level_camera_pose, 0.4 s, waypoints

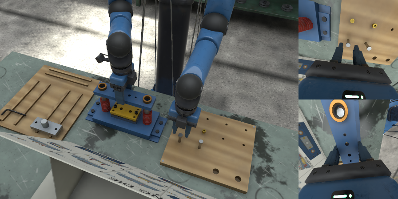R -84 713 644, 1 100 0, 35 0 94, 56. L 119 771 527, 0 100 0, 94 0 -35, 33. Base. Camera 842, 1 75 66, 100 -1 0
R479678411501600500535500594056 L530693382500600500594500465033 B500500500

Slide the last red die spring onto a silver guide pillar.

R479679411501600500536500593046
